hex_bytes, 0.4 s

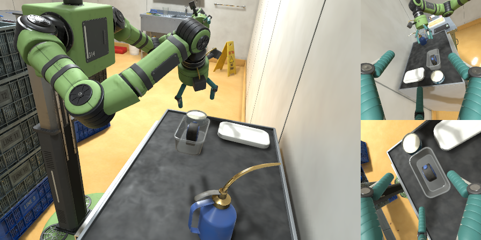R 64 297 709, 12 86 49, 97 0 -23, 102. L 94 169 1049, -4 18 -98, -100 -1 4, 102. Camera 1448, 4 48 88, 100 -8 0

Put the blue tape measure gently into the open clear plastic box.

8007FB7FD801816809000800800801800800800000
